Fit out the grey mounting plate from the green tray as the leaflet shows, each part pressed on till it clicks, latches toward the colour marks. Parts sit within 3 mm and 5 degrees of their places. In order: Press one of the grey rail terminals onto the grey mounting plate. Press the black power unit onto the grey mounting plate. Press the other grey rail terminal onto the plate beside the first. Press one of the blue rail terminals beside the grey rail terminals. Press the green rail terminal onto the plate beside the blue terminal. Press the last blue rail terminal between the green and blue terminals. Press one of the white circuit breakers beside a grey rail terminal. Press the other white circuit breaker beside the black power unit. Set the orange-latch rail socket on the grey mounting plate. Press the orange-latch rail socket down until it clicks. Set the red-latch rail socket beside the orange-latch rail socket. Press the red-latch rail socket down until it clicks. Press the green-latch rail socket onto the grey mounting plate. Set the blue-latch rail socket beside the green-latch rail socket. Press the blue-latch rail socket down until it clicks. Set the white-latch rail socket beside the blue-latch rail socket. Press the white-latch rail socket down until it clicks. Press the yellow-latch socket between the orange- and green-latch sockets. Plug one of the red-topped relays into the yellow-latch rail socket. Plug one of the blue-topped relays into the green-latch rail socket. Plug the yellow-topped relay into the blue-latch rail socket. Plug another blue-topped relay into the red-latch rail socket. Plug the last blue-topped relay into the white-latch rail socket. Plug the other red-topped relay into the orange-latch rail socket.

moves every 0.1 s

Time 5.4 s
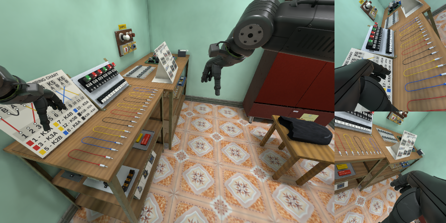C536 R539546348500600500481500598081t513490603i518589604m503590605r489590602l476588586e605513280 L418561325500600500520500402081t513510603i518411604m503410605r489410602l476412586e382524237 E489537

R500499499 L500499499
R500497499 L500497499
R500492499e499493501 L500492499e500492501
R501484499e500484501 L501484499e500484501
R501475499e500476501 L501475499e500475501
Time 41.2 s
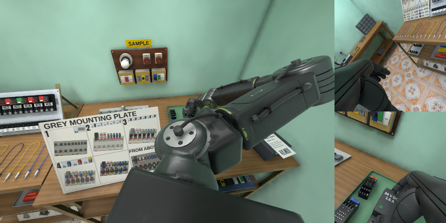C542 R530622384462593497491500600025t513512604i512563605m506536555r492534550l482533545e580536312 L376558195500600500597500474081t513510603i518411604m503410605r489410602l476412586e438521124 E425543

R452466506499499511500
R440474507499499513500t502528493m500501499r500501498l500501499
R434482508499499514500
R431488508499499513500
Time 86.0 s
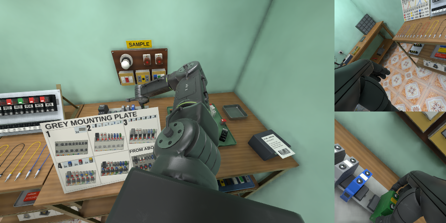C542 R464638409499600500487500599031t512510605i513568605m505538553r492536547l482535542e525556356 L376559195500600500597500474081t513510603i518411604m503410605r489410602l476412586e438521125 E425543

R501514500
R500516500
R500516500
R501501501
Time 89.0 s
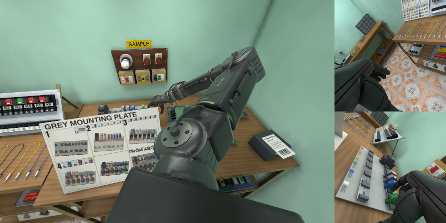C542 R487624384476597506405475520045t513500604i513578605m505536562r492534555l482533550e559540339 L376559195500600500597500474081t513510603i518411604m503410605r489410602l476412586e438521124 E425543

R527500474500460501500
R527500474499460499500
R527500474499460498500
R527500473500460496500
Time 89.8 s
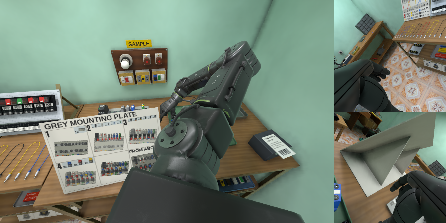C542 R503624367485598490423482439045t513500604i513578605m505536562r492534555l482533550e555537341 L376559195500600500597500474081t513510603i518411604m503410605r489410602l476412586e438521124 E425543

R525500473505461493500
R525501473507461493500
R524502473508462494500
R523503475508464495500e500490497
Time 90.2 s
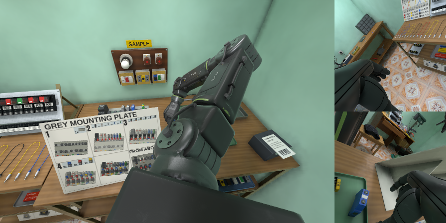C542 R511625359496600494454493412045t513500604i513578605m505536562r492534555l482533550e554534341 L376559195500600500597500474081t513510603i518411604m503410605r489410602l476412586e438521124 E425543

R521505477508468496500
R516509483506476497500
R511513488504484498500
R506511494502491499500
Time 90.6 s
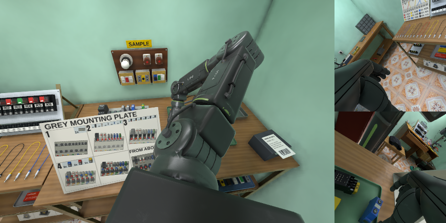C542 R516628354500600500478500402045t513500604i513578605m505536562r492534555l482533550e554532341 L376559195500600500597500474081t513510603i518411604m503410605r489410602l476412586e438521124 E425543

R503507497
hold
hold
hold
R502505498
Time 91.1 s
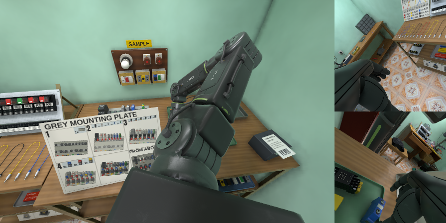C542 R516629354500600500481500402045t513500604i513578605m505536562r492534555l482533550e553532341 L376559195500600500597500474081t513510603i518411604m503410605r489410602l476412586e438521124 E425543

R502511498
R502519499
R501523499
R501523499
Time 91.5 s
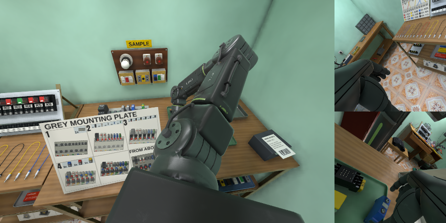C542 R517634353500600500481500402045t513500604i513578605m505536562r492534555l482533550e551535343 L376559195500600500597500474081t513510603i518411604m503410605r489410602l476412586e438521124 E425543

R501519499
R501512499
hold
R501502499
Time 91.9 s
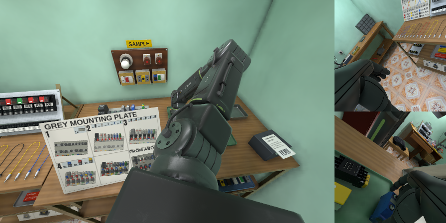C542 R517639353500600500481500402045t513500604i513578605m505536562r492534555l482533550e549537345 L376559195500600500597500474081t513510603i518411604m503410605r489410602l476412586e439521124 E425543

hold
hold
hold
Rt500506500i500495500
hold
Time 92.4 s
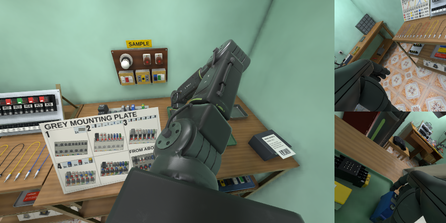C542 R517640353500600500481500402041t513503604i513575605m505536562r492534555l482533550e549537345 L376559195500600500597500474081t513510603i518411604m503410605r489410602l476412586e438521124 E425543

Ri500495500
Rt500504500i500495500
Rt500504500i500495500
Rt500504500i500495500
Rt500499500i500499500
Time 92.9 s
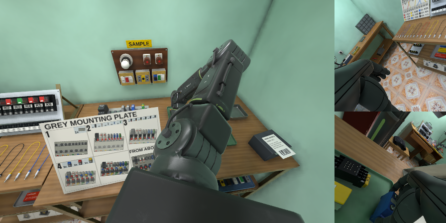C542 R517640353500600500481500402034t513507604i513570605m505536562r492534555l482533550e549537345 L376559195500600500597500474081t513510603i518411604m503410605r489410602l476412586e438521124 E425543

Rt500508500i500491500m500500499r500500499
Rt501518498i501482497m500500497r500500497l500500498
Rt501526496i502476495l501500498
R500496499m500500497
R500490499t502527495i503476495m500500497r500500498l501501498
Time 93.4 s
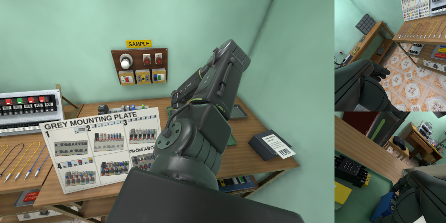C542 R517639353500600500481500402031t512509605i512568605m505537559r492534552l483533548e549537345 L376559195500600500597500474081t513510603i518411604m503410605r489410602l476412586e438521124 E425543

R501481499r500500498l500500498
R501472499m500500497r500500498l500500498e513487489
R499462501499503500500r499500498l500500498
R496454503498507501500
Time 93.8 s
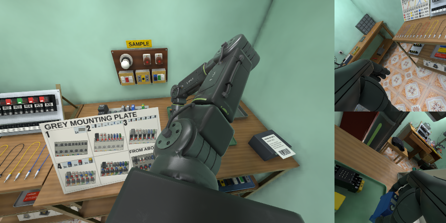C542 R516630354500600500480500402030t512509605i513568605m505537556r492534550l482534545e552534342 L376559195500600500597500474081t513510603i518411604m503410605r489410602l476412586e438521124 E425543

R490454509496514501500m500500498r500500498l500500498
R483462515494523502500
R478474521492530504500
R475483524491535505500m500501499r500501499l500501499
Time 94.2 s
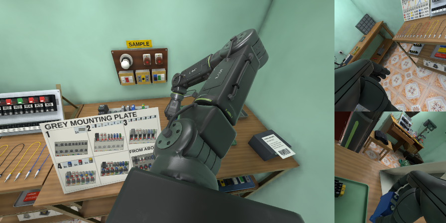C542 R511619359497600494456493410031t512509605i513568605m505537554r492534548l482534543e555530339 L376559195500600500597500474081t513510603i518411604m503410605r489410602l476412586e438521124 E425543

R475490525491537506500
R475493525492537506500e504512501
R474496524494537507500
R474498524495537507500m500500499r499501499
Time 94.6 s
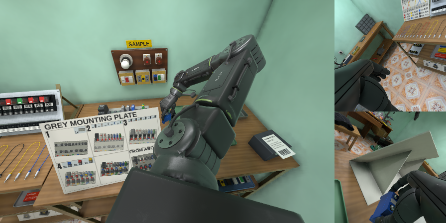C542 R503617365488599488428484432031t512509605i513568605m505538553r492535548l482535543e556533339 L376559195500600500597500474081t513510603i518411604m503410605r489410602l476412586e438521124 E425543

R474499524497538506500
R474499524497538506500
R473499524499538505500
R473499524499538504500
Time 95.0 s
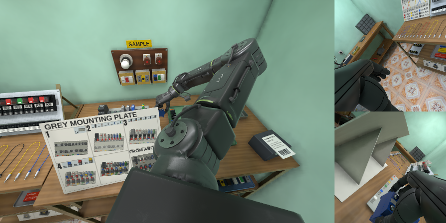C542 R493616375477597493407476472031t512509605i513568605m505537552r491536547l482535543e557535339 L376559195500600500597500474081t513510603i518411604m503410605r489410602l476412586e438521124 E425543

R473499523500539503500
R473499523500539502500
R473499523501539500500
R473499523501538499500
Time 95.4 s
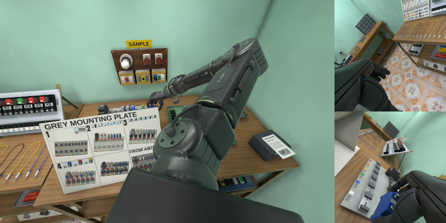C542 R484616383475597503404475513031t512509605i513568605m505537552r491536547l482535543e558535339 L376559195500600500597500474081t513510603i518411604m503410605r489410602l476412586e438521124 E425543

R472499523500538498500
R471499523499538497500
R471499523499538496500
R471499523498538495500
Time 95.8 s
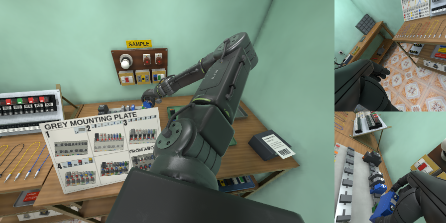C542 R475616391481598510417479551031t512509605i513568605m505537552r491536547l482535543e552532342 L376559195500600500597500474081t513510603i518411604m503410605r489410602l476412586e438521124 E425543

R471500524497538494500
R471501523495538494500
R471503523494538494500t504526495
R472505523493537495500
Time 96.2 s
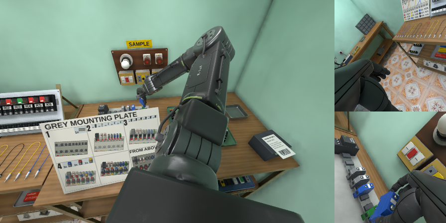C542 R465617399492599511444487582031t514509605i513568605m505537552r491536547l482535543e538530348 L376559195500600500597500474081t513510603i518411604m503410605r489410602l476412586e439521124 E425543

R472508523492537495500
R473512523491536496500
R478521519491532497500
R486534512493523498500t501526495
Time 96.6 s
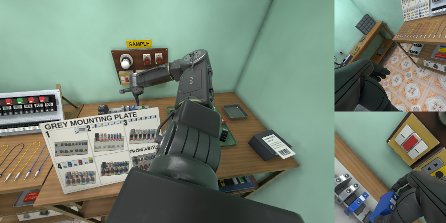C542 R457621407498600502478497598031t515509605i513568605m505537552r491536547l482535543e529546354 L376559195500600500597500474081t513510603i518411604m503410605r489410602l476412586e439521124 E425543

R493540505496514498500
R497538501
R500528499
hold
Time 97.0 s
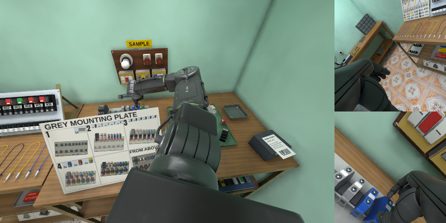C542 R456632408500600500487500599006t515526602i515551603m505537552r491536547l482535543e524560354 L377559195500600500597500474081t513510603i518411604m503410605r489410602l476412586e439521124 E425543

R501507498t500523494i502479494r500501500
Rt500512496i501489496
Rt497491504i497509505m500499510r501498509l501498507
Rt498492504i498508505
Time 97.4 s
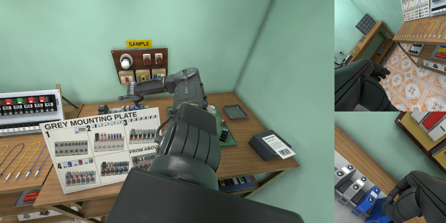C542 R456633408500600500487500599000t514532602i514547603m505536557r492534551l482533546e524561354 L376559195500600500597500474081t513510603i518411604m503410605r489410602l476412586e439521124 E425543

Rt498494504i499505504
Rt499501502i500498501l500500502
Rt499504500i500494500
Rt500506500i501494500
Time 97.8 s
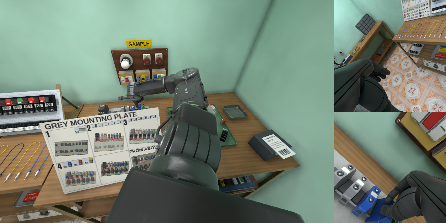C542 R456633408500600500487500599000t513529605i513548606m505536562r492534556l482533550e524561354 L376559195500600500597500474081t513510603i518411604m503410605r489410602l476412586e439521124 E425543

Rt500497499i500504499
Rt499489499i499511499
Rt500483500i499517500
Rt499481500i499519500
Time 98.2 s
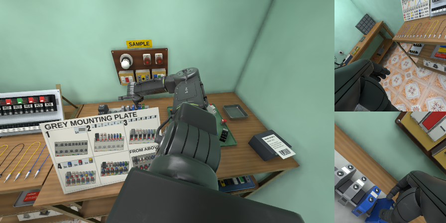C542 R456634408500600500487500599011t513522604i513556605m505537562r492534556l482533550e524561354 L376559195500600500597500474081t513510603i518411604m503410605r489410602l476412586e439521124 E425543

Rt500477500i500519500
Rt500480499i500516499
Rt500490500i500510500
hold
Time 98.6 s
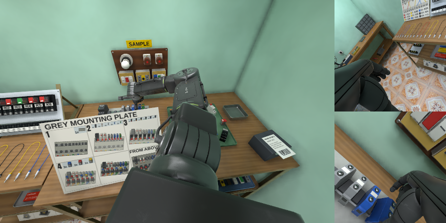C542 R456634408500600500487500599045t513499604i513578605m505537562r492534556l482533550e524561354 L376559195500600500597500474081t513510603i518411604m503410605r489410602l476412586e439521124 E425543

hold
Rt500501500
R501499499500500501500
R502501499499500502500
R504503499499501504500
R506505500498501507500
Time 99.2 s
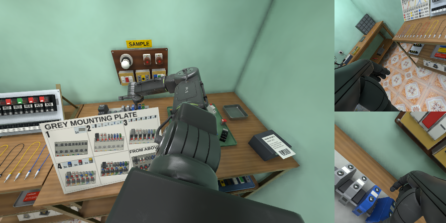C542 R456634407498600499487500599044t513500604i513578606m505537562r492534556l482533550e524561354 L376559195500600500597500474081t513510603i518411604m503410605r489410602l476412586e439521124 E425543

R507507500498502509500
R508507500497502510500
R507507499497502510500
R507505499498501508500
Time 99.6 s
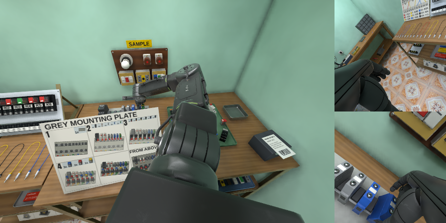C542 R458637408488599497489502599044t513500604i513578606m505537562r492534556l482533550e526558354 L376559195500600500597500474081t513510603i518411604m503410605r489410602l476412586e439521124 E425543

R505504499
R503502499499500503500
hold
hold
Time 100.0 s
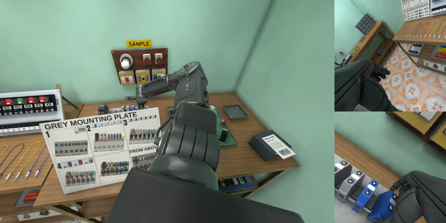C542 R459638408484599496489503599044t513500604i513578606m505537562r492534556l482533550e526556354 L376559195500600500597500474081t513510603i518411604m503410605r489410602l476412586e439521124 E425543

hold
R500499498t500501500
Rt500505500i500496500
R499499498
Rt500505500i500496500
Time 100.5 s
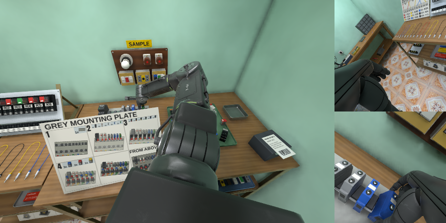C542 R458638407483598495489503599039t513504604i513575606m505537562r492534556l482533550e526556354 L376559195500600500597500474081t513510603i518411604m503410605r489410602l476412586e439521124 E425543

Rt500504500i500496500
Rt500504500i500496500
Rt500504500i500496500
R501498499t500504500i500496500
R501497499t500503500i500497500
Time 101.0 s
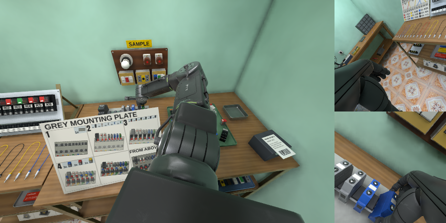C542 R458638407483598495489503599033t512508604i513571606m505537562r492534556l482533550e526557354 L376559195500600500597500474081t513510603i518411604m503410605r489410602l476412586e439521124 E425543

R502496499501500499500t501512499i501488499m500500498r499500498l500500499
R502494499501500498500t502521497i502479497m500500497l500500498
R502491499501500496500t502524496i502476496r500500497l501500498
R500487499501500493500t501525495i502475495m500500497l501500498
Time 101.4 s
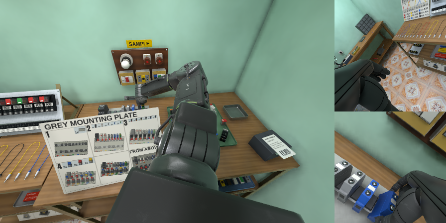C542 R459637407486599496489503599030t513510604i513569606m505537559r492534553l482533548e527556354 L377559195500600500597500474081t513510603i518411604m503410605r489410602l476412586e439521123 E425543

R498485498502500490500t501525495r500500498l501500498
R495489498502500486500m500500497r500500498l500500498
R494494498503500483500r500500498l500500498
R493497499502500484500
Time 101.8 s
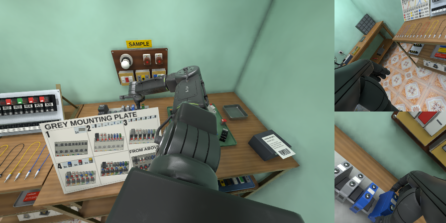C542 R457634407501600498489502599030t512510605i513569606m505537556r492534551l482533546e524560355 L376559195500600500597500474081t513510603i518411604m503410605r489410602l476412586e439521124 E425543

R494498498502500487500t502525495m500500498r500500498l500500498
R496498498501500492500
hold
Rm500501498r500501498l500501499
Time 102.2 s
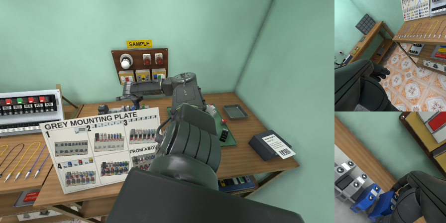C542 R456633407511599499489502599030t513510605i513569606m505537555r492534549l482533544e521566354 L377559195500600500597500474081t513510603i518411604m503410605r489410602l476412586e439521124 E425543

R501499499
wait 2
Rt502529493i503472493r499501499l500501500
R501500499i503471493
R501502499
R501504499r500501499l500501499
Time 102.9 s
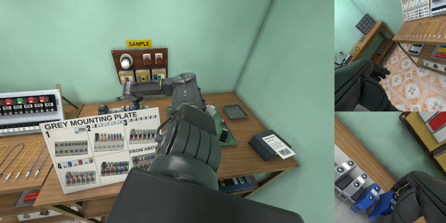C542 R456634407511599499489502599030t513511605i512569605m505538553r491535547l482535543e521566354 L376559195500600500597500474081t513510603i518411604m503410605r489410602l476412586e439521124 E425543

R501505499
R501506499500500501500
R501506499
R501506499
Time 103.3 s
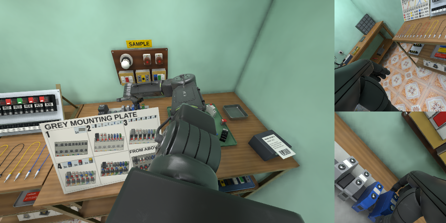C542 R457636407510599499490502599030t513511605i512569605m505538553r491536547l482535542e521567354 L376559195500600500597500474081t513510603i518411604m503410605r489410602l476412586e439521124 E425543

R500506499
R501507499
R500509500
R501510500
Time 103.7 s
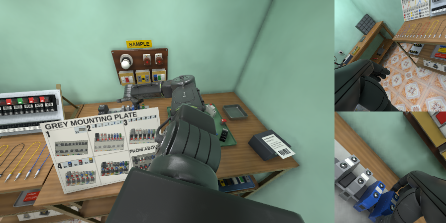C542 R456637408510600499489502599030t512510604i512569605m505538553r491536547l482535542e520568354 L376559195500600500597500474081t513510603i518411604m503410605r489410602l476412586e439521124 E425543

R501512500
R501513500
R501514500
R501514500
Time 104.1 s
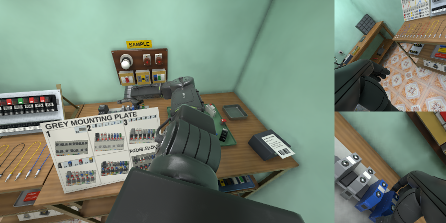C542 R456639408510600500490501599030t512510604i512568605m505538553r491536547l482535542e519570354 L376559195500600500597500474081t513510603i518411604m503410605r489410602l476412586e438521125 E425543

R501515500
R501501502500500500500
R501501501
hold
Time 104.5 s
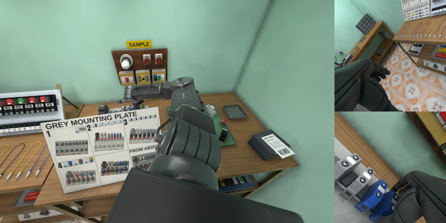C542 R456639408510600500490501599031t511510604i512568605m505538553r491536547l482535542e519570355 L376559195500600500597500474081t513510603i518411604m503410605r489410602l476412586e438521125 E425543

hold
hold
hold
R501502499499499500500t503529494i503474494
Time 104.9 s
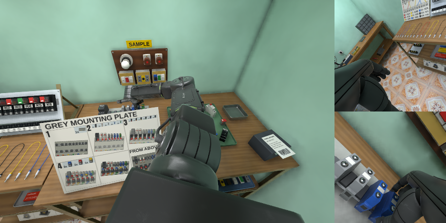C542 R456638408510600500490501599031t512510604i512568605m505538553r491536547l482535542e520569354 L376559195500600500597500474081t513510603i518411604m503410605r489410602l476412586e439521124 E425543

Rt501514499i501487499
R501501499t500499500i501500500
R502500499t500499500i500501500
R502498499t500499500i500501500
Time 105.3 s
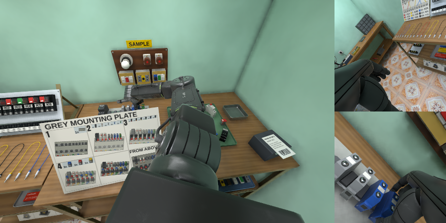C542 R456639407510600499489502599034t512508604i512570605m505538553r491536547l482535542e520569354 L376559195500600500597500474081t513510603i518411604m503410605r489410602l476412586e439521124 E425543

R501492499t500498500i500501500
R501484499t500497500i500503500
R503473499500501499500t501494500i501507500m500499504r500500501l500499501
R507465499500502499500t501496500i501505500m500500505r500498505l500498504
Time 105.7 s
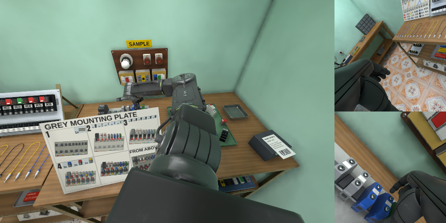C542 R457633407510599499489502599040t512503604i512575605m505537555r492536547l481535543e521566354 L377559195500600500597500474081t513510603i518411604m503410605r489410602l476412586e439521124 E425543

R521461498500506498500t501498500i501502500m500500505r500499504l501497504
R537463498500511498500i500499500m500500505r500499506l501499505
R555470497500516497500t500501500m500499504
R566476497500520496500r500499504l500500503
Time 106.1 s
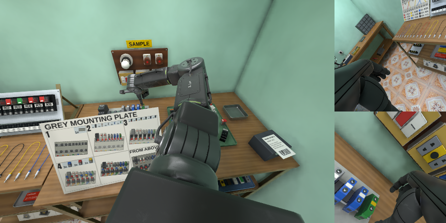C542 R466624407512599498499502600041t513503604i513575605m505537561r492534553l482533548e527552354 L377559195500600500597500474081t513510603i518411604m503410605r489410602l476412586e439521124 E425543

R572484497500522495500m500500502r500500502
R575489498499523494500r500500501
R576493498499523494500
R577495498499523495500
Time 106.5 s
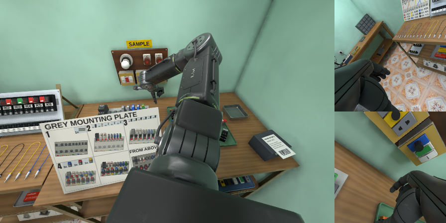C542 R492619406517598494526501597040t512503604i512575605m505537562r492534555l482533550e531535351 L376559195500600500597500474081t513510603i518411604m503410605r489410602l476412586e439521124 E425543

R577497498498523495500
R578498498498524495500
R578499498498524495500
R577499498498524495500
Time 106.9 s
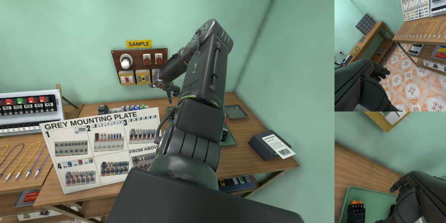C542 R516619406519597488549501587040t512503604i512575605m505537562r492534555l482533550e534526348 L376559195500600500597500474081t513510603i518411604m503410605r489410602l476412586e439521124 E425543

R577499498498523495500
R577499498497523495500
R578499498497523495500
R577500498497523495500
